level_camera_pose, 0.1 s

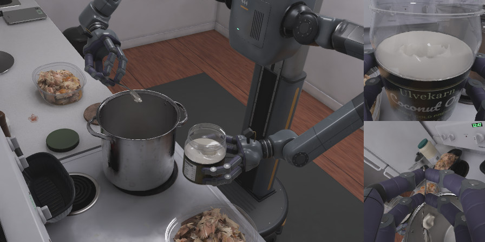R -170 617 985, 30 26 -92, -77 63 -8, 0, tips 22 -6 175, 22 9 175, -22 8 175, -22 -9 176. L 119 833 881, -97 17 -15, -15 -1 99, 106, tips 22 63 176, 22 -62 177, -22 -64 176, -22 64 176. Camera 1006, 4 61 79, 100 -6 0
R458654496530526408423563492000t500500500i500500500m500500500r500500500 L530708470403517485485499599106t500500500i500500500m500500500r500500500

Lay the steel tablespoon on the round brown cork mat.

R456659493534542416428570506000t500517490i500478489m499480490r500516493 L530708470403517485485499599092t500472498i500544494m500545494r500455494
